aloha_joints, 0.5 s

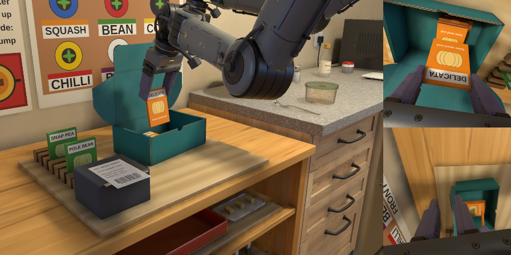R joints 45 -10 11 63 -37 -101 -56, 667 -141 274, 14 14 -98, -99 0 -14, 26. L joints 23 -1 -24 85 -1 -87 24, 594 78 185, 36 0 -93, 1 100 0, 74. Torso joints 778. Base. Camera -111 760 406, 61 -73 -31, -76 -65 1
[0.395, -0.016, -0.424, 1.489, -0.010, -1.521, 0.424, 0.79, 0.787, -0.179, 0.195, 1.106, -0.647, -1.770, -0.985, 0.28, 0.778, 0.000, 0.000, 0.000]

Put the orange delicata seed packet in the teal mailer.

[0.490, -0.109, -0.317, 1.175, -0.037, -1.496, 0.363, 0.76, 0.788, -0.179, 0.195, 1.104, -0.647, -1.770, -0.985, 0.28, 0.778, 0.000, 0.000, 0.000]
